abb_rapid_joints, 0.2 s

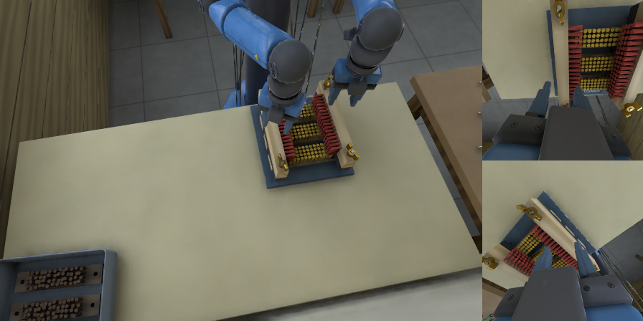R joints -19 3 108 0 -111 51, 424 -95 166, -1 0 -100, -53 -85 0, 46. L joints -23 -3 115 0 -111 10, 381 88 168, 0 0 -100, -22 -97 0, 46. Torso joints 809. Base. Camera 767 -234 789, -38 5 -92, 16 99 -1
T_ROB_R: MoveAbsJ [-19.2,2.9,107.7,0.1,-111.0,51.3], vmax, fine, tool0;
T_ROB_R: g_MoveTo 46.3;
T_ROB_L: MoveAbsJ [-23.1,-3.2,114.7,-0.1,-111.3,10.1], vmax, fine, tool0;
T_ROB_L: g_MoveTo 46.1;
Set_torso [809.2];
Set_base [0.0,0.0,0.0];

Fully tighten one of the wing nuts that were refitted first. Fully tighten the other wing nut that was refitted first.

T_ROB_R: MoveAbsJ [-16.8,10.6,97.8,0.1,-108.3,33.4], vmax, fine, tool0;
T_ROB_L: MoveAbsJ [-27.6,-11.4,122.2,-0.1,-110.6,13.6], vmax, fine, tool0;
